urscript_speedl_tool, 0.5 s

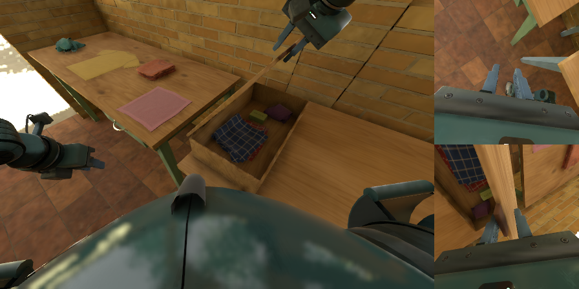R 170 145 419, -19 83 52, -71 -48 52, 30. L -354 363 206, -5 94 34, 99 0 14, 28. Base. Head -8 52. Camera 493, 0 79 61, 100 0 0

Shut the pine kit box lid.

speedl(in_tool([0.008, -0.117, 0.024, -0.18, 0.17, 0.04]), a=5) # right
rq_move(186) # right
speedl(in_tool([0.000, 0.000, 0.000, 0.00, 0.00, 0.00]), a=5) # left
rq_move(189) # left
set_base([0.000, 0.000, 0.000])
set_head([0.00, 0.00])
